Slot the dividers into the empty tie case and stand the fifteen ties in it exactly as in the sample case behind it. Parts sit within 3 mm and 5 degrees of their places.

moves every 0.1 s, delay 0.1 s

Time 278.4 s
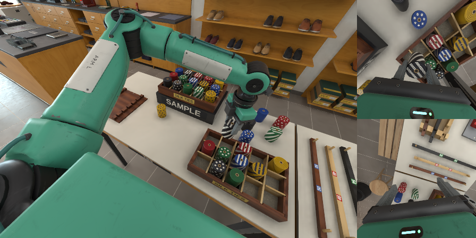C548 R669579329499600500497500400110e655542238 L555605328500600500520501402049e467529351

hold
hold
L498499500500500500500
hold
L499505499
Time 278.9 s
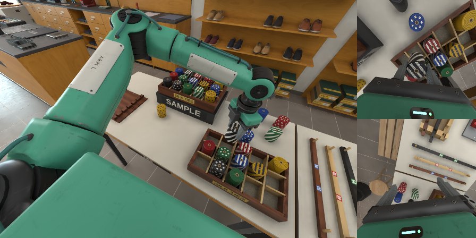C548 R669579329500600500497500400110e655542238 L557607326500600500525500403049e470529350

L498513499500499500500
L498525500
L498535501500499501500e508519503
L498537500e510518502
L499530500
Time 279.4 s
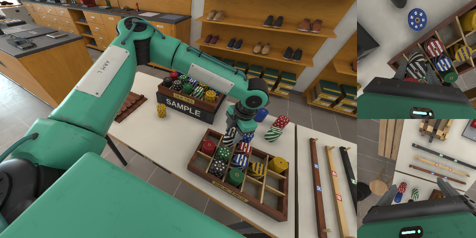C548 R669579329499600500497500400110e655542238 L557615326500600500526500403049e472535351

L499521499
L498514499
L499508499
L499503500
hold
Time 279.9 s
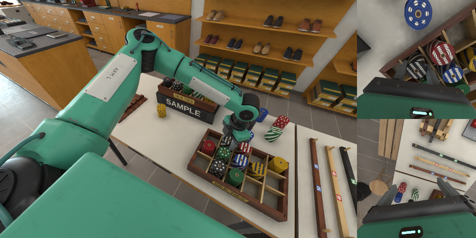C548 R669579329499600500497500400110e655542238 L557629326499600500526500404049e475541352

hold
hold
L499499500
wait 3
L499499499500500500521
hold
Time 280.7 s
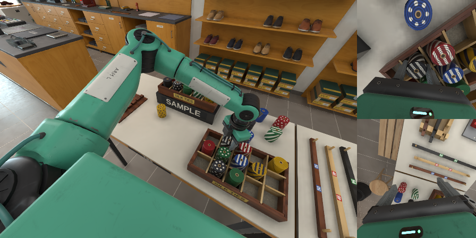C548 R669579329499600500497500400110e655542238 L557629326499600500526500404049e475541352

hold
hold
L498496500
L498489500
L498478500
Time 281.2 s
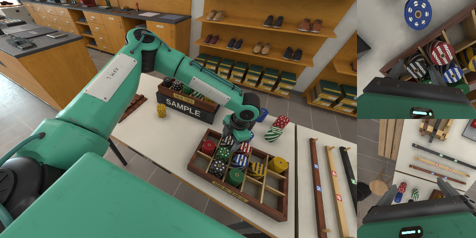C548 R669579329499600500497500400110e655542238 L557628326499600500527500404070e475540352

L498467500
L491462505500499500500e486481499
L475465516500497500500e469481502
L461474527500495500500e454487505
L453484533500493499500e448494505
